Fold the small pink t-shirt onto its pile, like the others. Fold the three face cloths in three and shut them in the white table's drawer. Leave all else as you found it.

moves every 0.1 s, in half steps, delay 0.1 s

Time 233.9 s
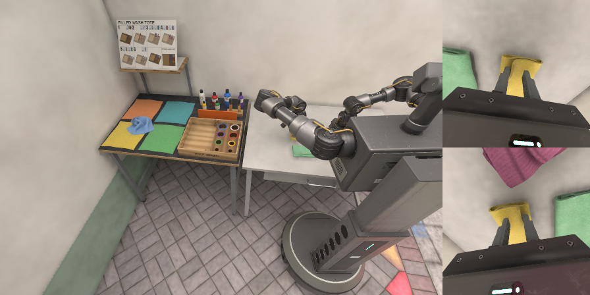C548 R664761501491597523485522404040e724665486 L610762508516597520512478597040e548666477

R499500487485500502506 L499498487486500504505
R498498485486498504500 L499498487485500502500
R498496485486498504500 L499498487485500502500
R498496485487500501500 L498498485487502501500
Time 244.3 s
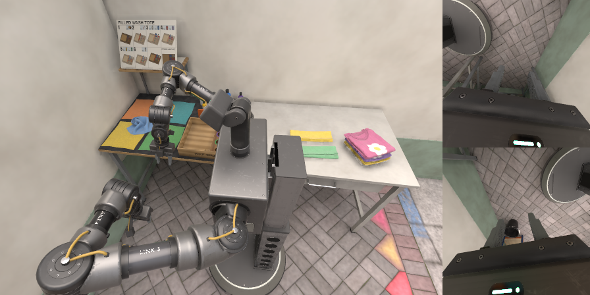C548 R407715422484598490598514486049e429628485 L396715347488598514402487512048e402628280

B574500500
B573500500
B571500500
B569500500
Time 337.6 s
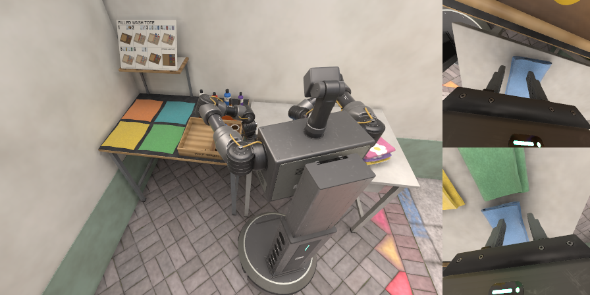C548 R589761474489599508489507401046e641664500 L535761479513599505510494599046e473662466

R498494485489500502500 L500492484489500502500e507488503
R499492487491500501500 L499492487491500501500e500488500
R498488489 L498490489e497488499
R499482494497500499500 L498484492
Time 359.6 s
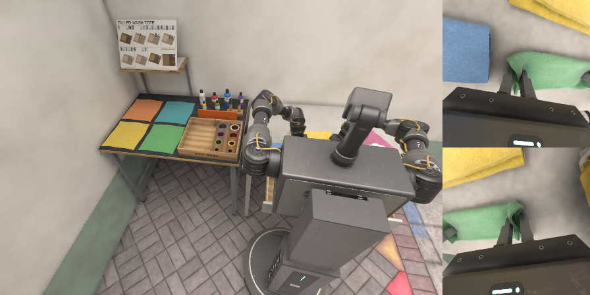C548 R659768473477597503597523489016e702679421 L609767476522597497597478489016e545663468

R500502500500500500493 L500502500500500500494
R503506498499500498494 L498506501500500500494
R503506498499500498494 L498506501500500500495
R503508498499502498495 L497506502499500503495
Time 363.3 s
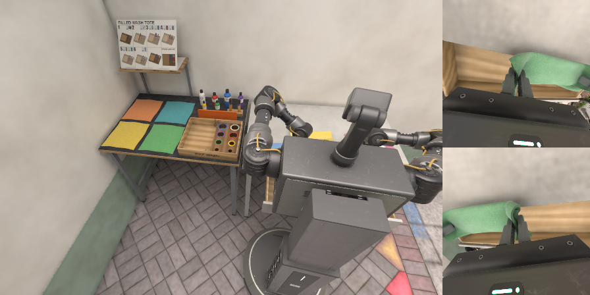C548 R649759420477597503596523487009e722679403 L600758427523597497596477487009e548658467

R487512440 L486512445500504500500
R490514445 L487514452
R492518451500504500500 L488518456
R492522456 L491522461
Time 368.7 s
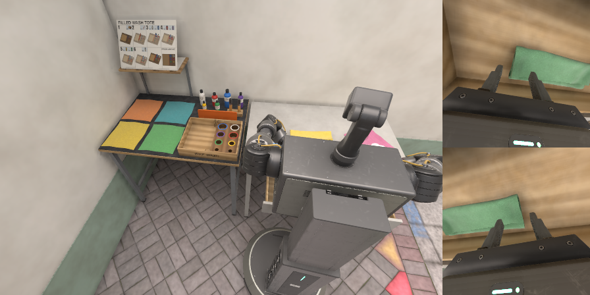C548 R651785397489599502598512483056e719701394 L590785408511599498598488483056e553692459

hold
hold
hold
R496486505499500503500 L498488504
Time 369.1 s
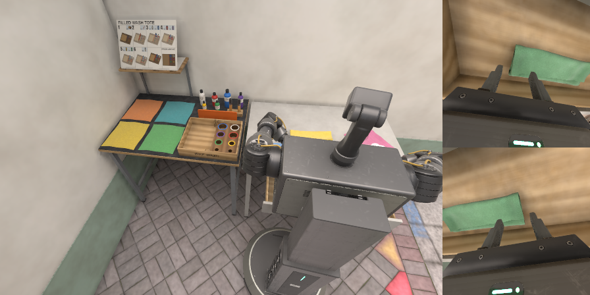C548 R651783397489599502598512483056e718701395 L590783408512599498598488483056e553691459

R493472511499500503497e497476523 L493472509501500497497e500470512
R488454519501498502500e490452550 L490454518e492452519
R483440526501498502500e483430569 L487440524499498498500
R478430534499498503500e478416572 L483432531499498498500
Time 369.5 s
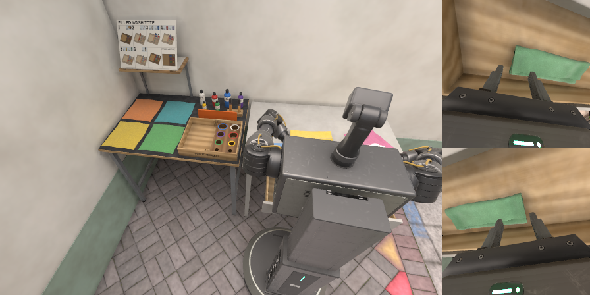C548 R649776400487599503598513483053e717692403 L588776411513599498598487483053e551682463

R476432538499498503497e473412568 L480434533499498498497
R474444539499498503500 L479444536501498497500
R472458540499498503500 L478458537501498497500
R469474546 L478472541498498497500
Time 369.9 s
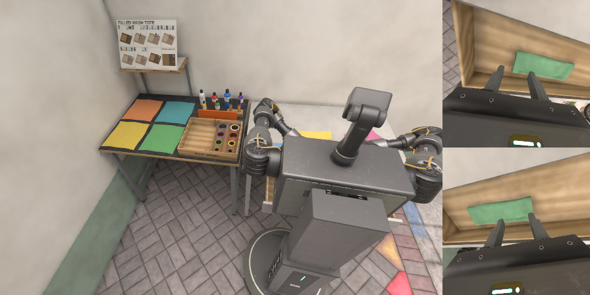C548 R644764408485599503598515484050e712677414 L584763418515599498598485484050e543670468

R466486553499498503500 L478484546
R460492561 L473490553499498498500
R454494567501498502497 L471490564501498497497
R447494576501498502497 L468492571
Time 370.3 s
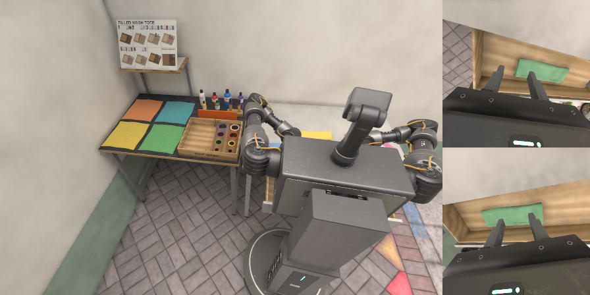C548 R636760419483599502598517486050e704675421 L579760428517599498598483486050e526666470

R443492583502498503500 L466492576499500498500
R439494590 L464494580499498498500
R438494595502500503500e436488538 L464492584500498496500e413476487
R438494595e431486537 L463492587e425478487
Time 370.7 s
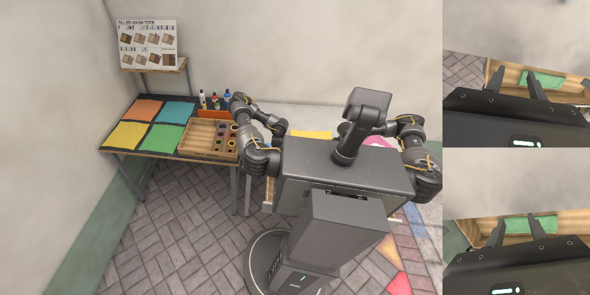C548 R624759437482598502597518487047e692673428 L572758444518598497597482487047e507663469

R437494594501498502500 L463494587501498497500e433484486
R436496592502498503500 L464494584
R437496594 L464494584501498497500
R441498589501500502500 L467496581
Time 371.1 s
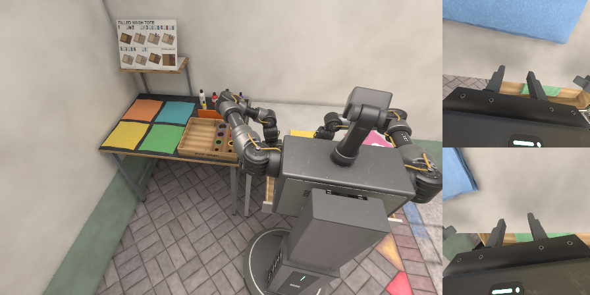C548 R610758456480598502597520488047e676671435 L564757462520598497597480488047e495660466

R443496583501498502500 L468496575499498498500
R448498577 L472496570
R455498569501500502500 L475496564501498497500
R464498557501500502500 L480498552
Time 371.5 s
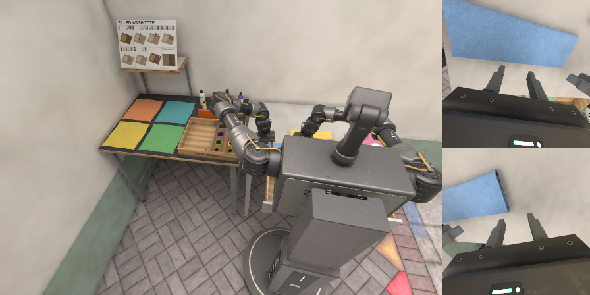C548 R599758473479598502597521489047e658670438 L558756477521598497597478489047e490659464

R469498546 L483498543
R477500532503500501500 L487498529
R486500520 L492498519
R494500510
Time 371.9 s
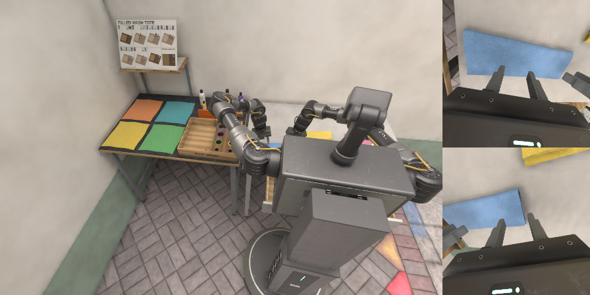C548 R593758482478597502597522489047e648670439 L554756485522597497597477489047e490659464

hold
hold
L500500500
hold
R500504500
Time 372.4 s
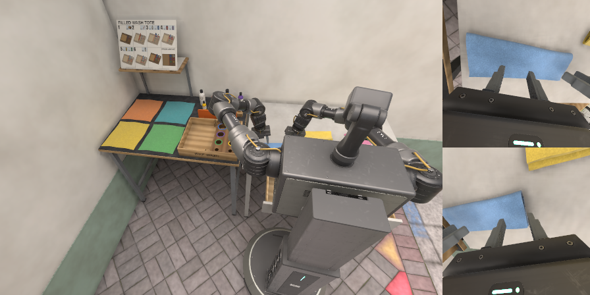C548 R592758483478597503597522489047e647670439 L554756486522597498597478489047e490659464

R501510502
R499518503
R499524503
R501526502
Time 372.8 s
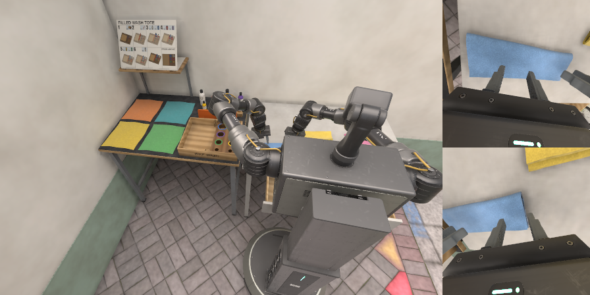C548 R592760483478597503597523489047e646672438 L554756486522597498597478489047e490659464

R501522502
R501520502
R500518500
R500518500
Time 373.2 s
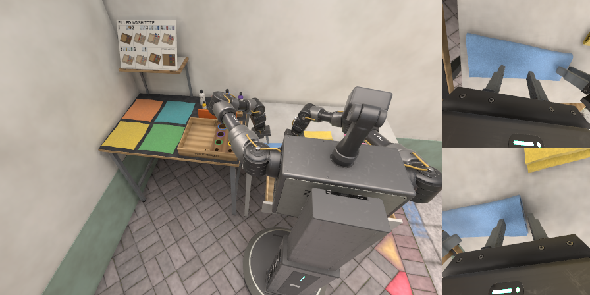C548 R592765484478597503597522489047e644675438 L554756486522597498597478489047e490659464

R500516500
R500512500
R500508500
hold
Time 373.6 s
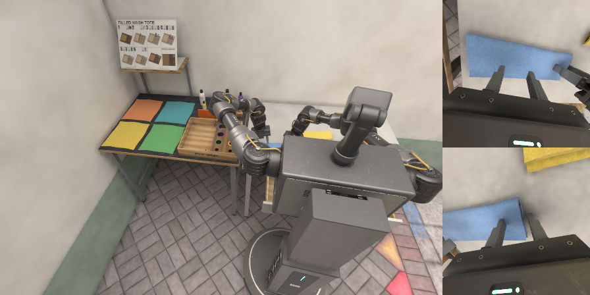C548 R592768484478597503597522489047e643676437 L554756486522597498597478489047e490659464

hold
hold
R497504499498500501493
R494504501498500501487
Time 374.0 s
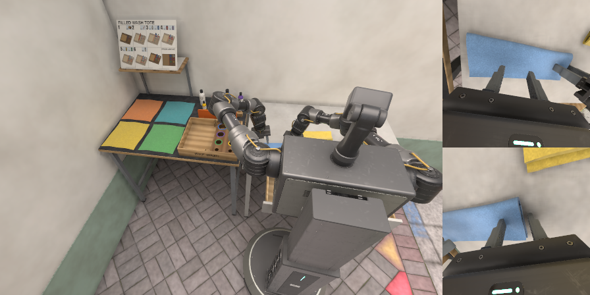C548 R592768484478598502597522489047e642676437 L554756486522597498597478489047e490659464

R491504501501500502500
R491502501501500502491
R491500501
R493500500500500500494
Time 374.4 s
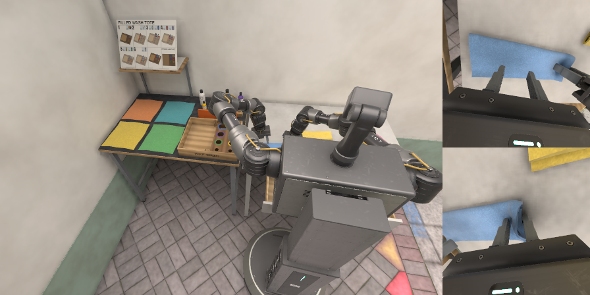C548 R591768484477597502597523489027e641677437 L554756486522597498597478489047e490659464

R491500501
R491500501500500500494
R491502501
R496502500
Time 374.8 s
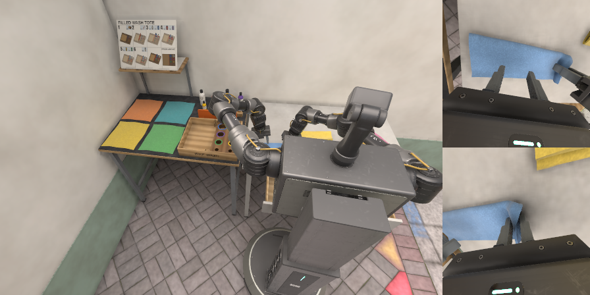C548 R589768484477597503597523489016e639677437 L554756486522597498597478489047e490659464

R496502500
hold
R497502499500500500492
R500502500500500500492
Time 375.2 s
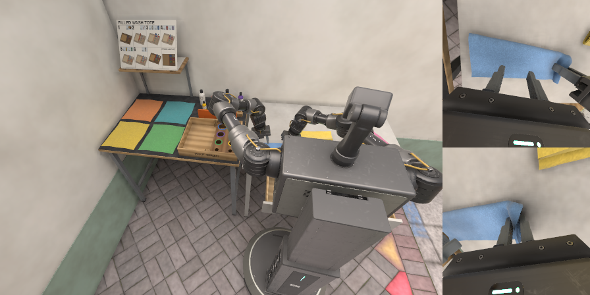C548 R588767484477597503597523489011e639677437 L554756486522597498597478489047e490659464

R502504499499500498494
R502506499499500498495
R502504499499500498495
hold
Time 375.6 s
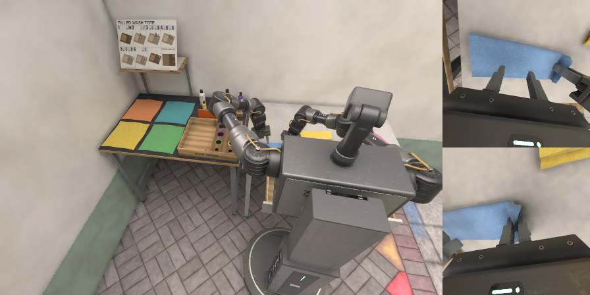C548 R588767484477597502597523489010e638676437 L554756486522597498597478489047e490659464

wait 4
R504502500
R506498499
R511496498
R512494497
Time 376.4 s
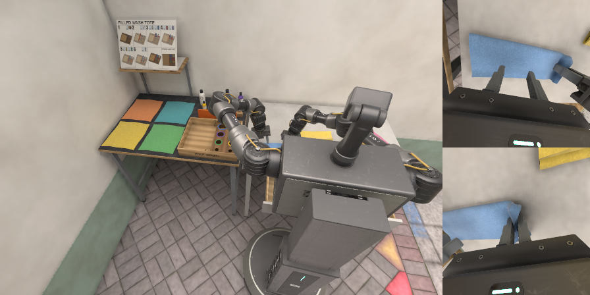C548 R589766484478597502597523489009e639676437 L554756486522597498597478489047e490659464

R520494498
R526496496
R535498496
R541498494
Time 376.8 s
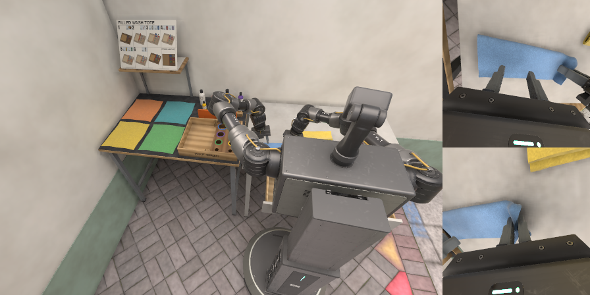C548 R593766484478597502597522489009e645675438 L554756486522597498597478489047e490659464

R547498493
R549498492
R547498493
R543498493
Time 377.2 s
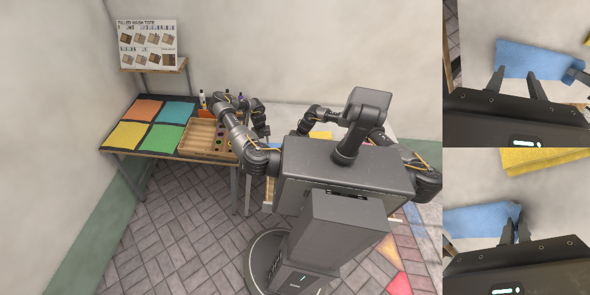C548 R603765482478597502597522489009e657674438 L554756486522597498597478489047e490659464

R532498495
R521500497
R510500497
hold
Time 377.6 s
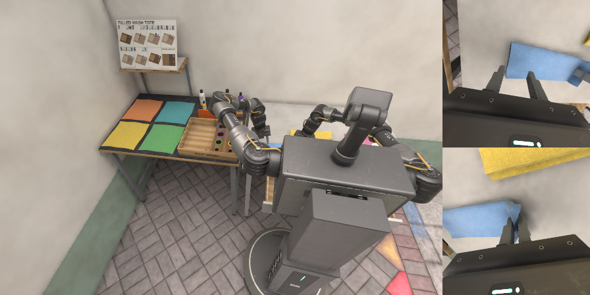C548 R609765481478597502597522489009e662674437 L554756486522597498597478489047e490659464

hold
R500500500
hold
L503506501
L505514501
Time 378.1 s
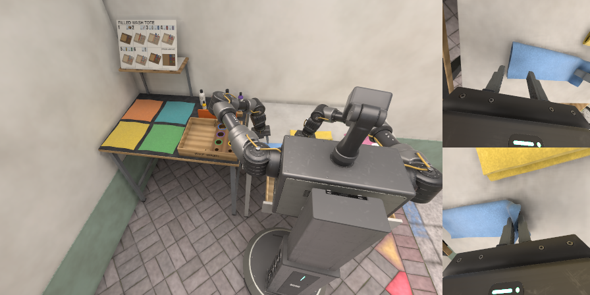C548 R609765481478597502597522489009e662674437 L554756486522597498597478489047e490659464

L507524500e516508507
L509530499e514514503
L510530501e514516503
L507528500
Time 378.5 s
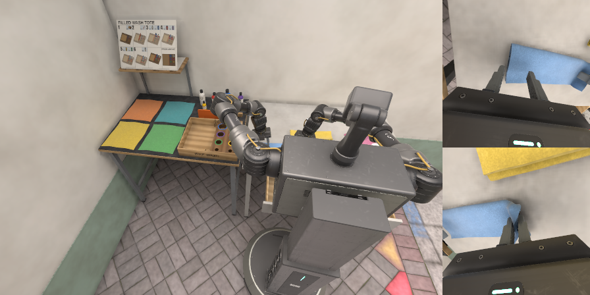C548 R609765481478597502597522489009e662674437 L556762486522597497597478489047e493662465

L503524501
L500520500
L500518500
L500514500
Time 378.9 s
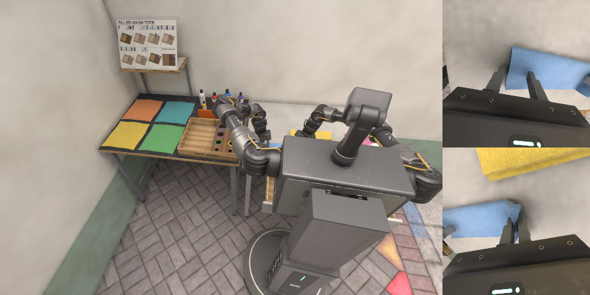C548 R609765481478597502597522489009e662674437 L556766487522597497597478489047e494665465

L500512500
L502508499
hold
hold
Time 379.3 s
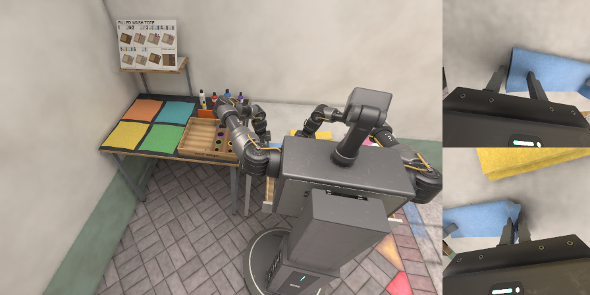C548 R609765481478597502597522489009e662674437 L556768487522598498597478489047e495665466

hold
L503504498499500498494
L508504498499500498488
L511504498
L509502499500500500492
